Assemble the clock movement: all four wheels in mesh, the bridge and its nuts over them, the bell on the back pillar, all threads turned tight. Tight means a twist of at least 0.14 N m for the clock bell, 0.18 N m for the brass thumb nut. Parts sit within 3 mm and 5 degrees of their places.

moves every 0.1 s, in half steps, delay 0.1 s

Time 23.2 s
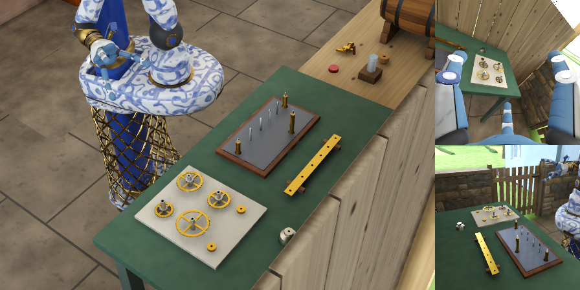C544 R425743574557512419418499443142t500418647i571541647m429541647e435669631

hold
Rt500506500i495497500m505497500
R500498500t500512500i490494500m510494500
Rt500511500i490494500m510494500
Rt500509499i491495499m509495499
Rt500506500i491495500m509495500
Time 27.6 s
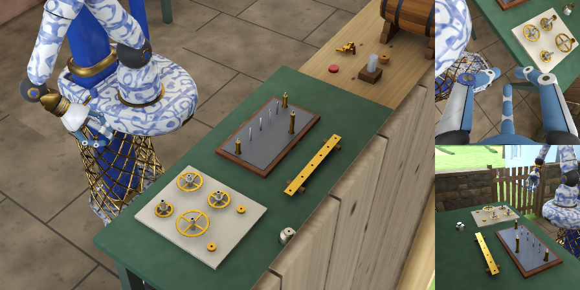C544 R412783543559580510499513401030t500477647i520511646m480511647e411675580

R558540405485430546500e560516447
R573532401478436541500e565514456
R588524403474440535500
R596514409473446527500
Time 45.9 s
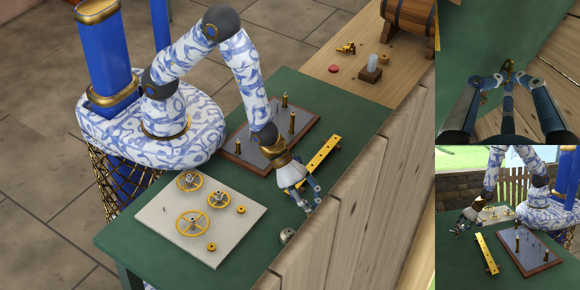C544 R558805494553567449548426453001t500492645i506506646m493506647e500688544

R500510500
R500508500497500497500
hold
hold
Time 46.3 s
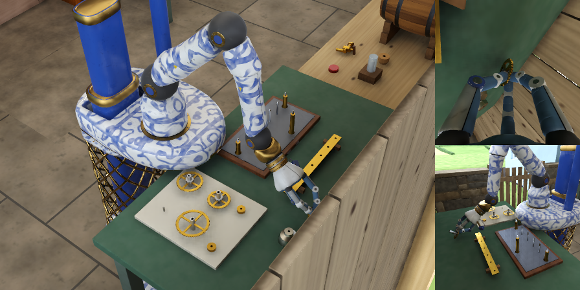C544 R558807494557561446544421457001t500492645i506506646m493506647e503691543

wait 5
R500502500
R500506500
R500508500
R500508500
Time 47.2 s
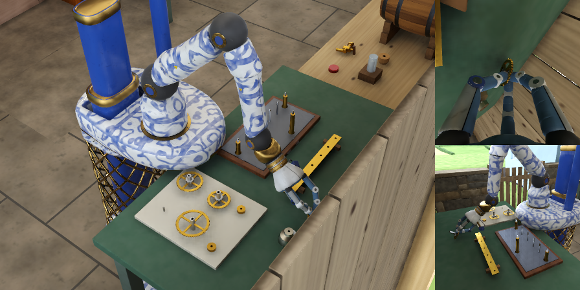C544 R558808494557561446544421457001t500492645i506506646m493506647e503692542

R500508500
R500508500
R500506500
hold
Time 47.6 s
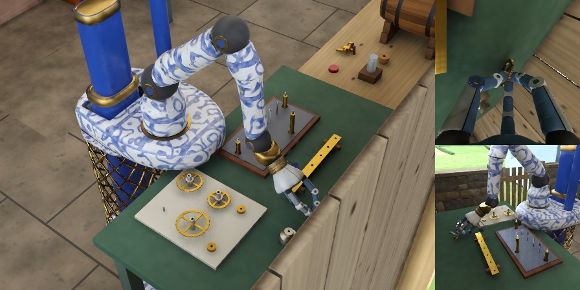C544 R558810494557561446544421457001t500492645i506506646m493506647e505693542

hold
hold
Rt500506496i498496498m502496498
R497500501t500501500i499500500m501500500
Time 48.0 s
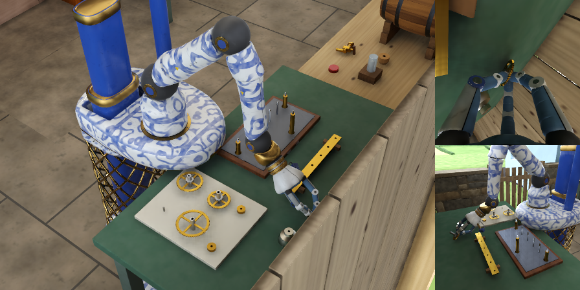C544 R558810494557561446544421458001t500492645i507506646m493506647e505693542

R497500503t500499500i501500500m499500500
R497500503t500499500i502501500m498501500
R495500502t500498499m498501499
R491500505i503501500m497501500
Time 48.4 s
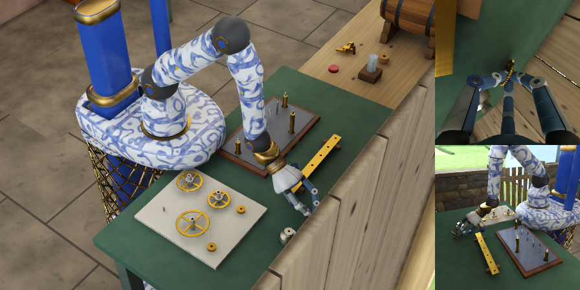C544 R557810494557561446544421458006t500489646i508507646m492508646e504693542

R487498510t500491500i509504500m491504500
R482496512t500488501i511505500m489504500
R483494510i509503500
R488494508
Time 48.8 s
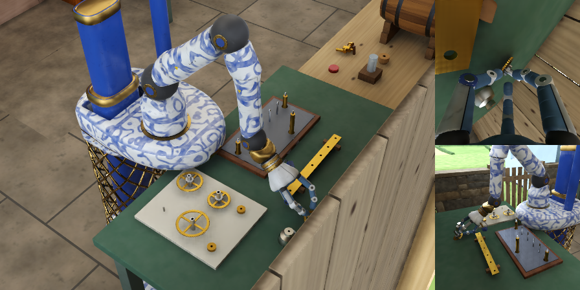C544 R554809496557561446544421457026t500478646i518511646m482511646e503692542

R494496504
hold
hold
hold
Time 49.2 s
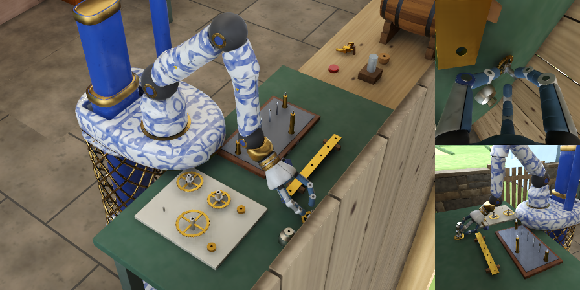C544 R553809497557561446544421457030t500477646i520511646m480512646e503691543

hold
hold
hold
R500494500503500503500
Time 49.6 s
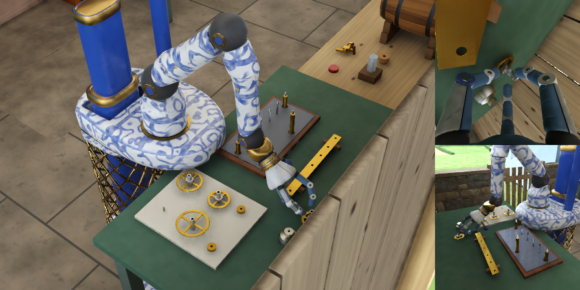C544 R553809497557561446544421457030t500477646i520511646m480512646e503691542

R500488500508500508500
R501484498513498516500
R501482498518496523500
R503480499524496526500
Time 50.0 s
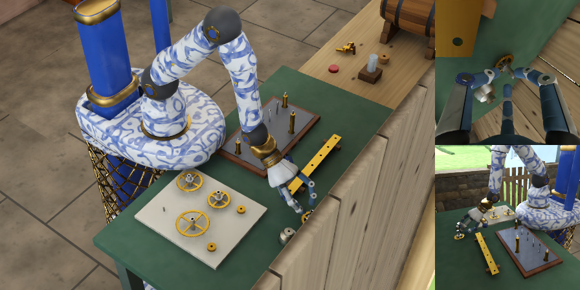C544 R553806497550572452553431451030t500477646i520511646m480512646e497685545

R502480496523496527500
R502480494523496527500
R505482498523496527500
R506482496525496528500
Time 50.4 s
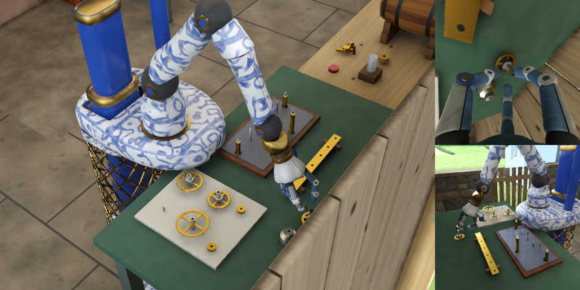C544 R553802497536588468567452443030t500477646i520511646m480512646e494682549

R507484494525496528500
R508486491523498527500
R510488491524498526500
R513490490524496526500
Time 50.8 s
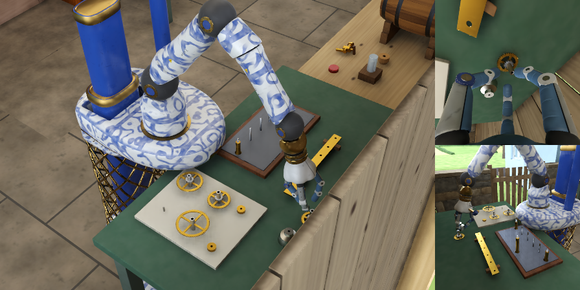C544 R555799496517597485575477438030t500477646i520511646m480512646e498685547

R514494488524496526500
R511498490519498521500
R509500493513498516500
R506500496507498509500
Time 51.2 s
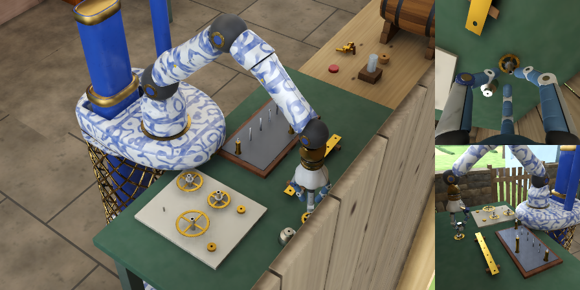C544 R557798494501600499579498438030t500477646i520511646m480512646e504693541

R504500495
hold
hold
hold
hold
